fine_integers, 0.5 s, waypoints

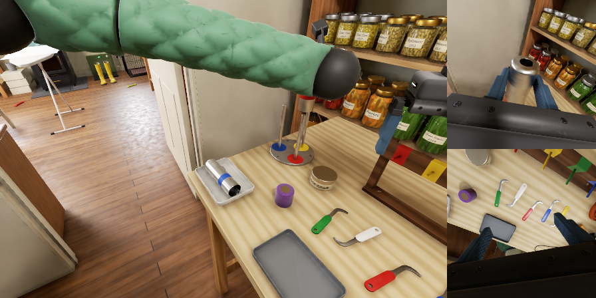R 768 -313 260, 0 0 -100, 0 -100 0, 110. L 1017 -122 309, 96 14 -24, 15 -99 1, 43. Camera 395 -117 481, 75 31 -58, 36 -93 -4
76847,-31301,25994,-31415,-10,31,11000,101733,-12218,30919,-23966,-1835,-18854,4336

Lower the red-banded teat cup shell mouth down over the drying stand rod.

76876,-31322,25944,-31423,-8,16,11000,101728,-12228,17993,-23898,-1623,-18920,3100
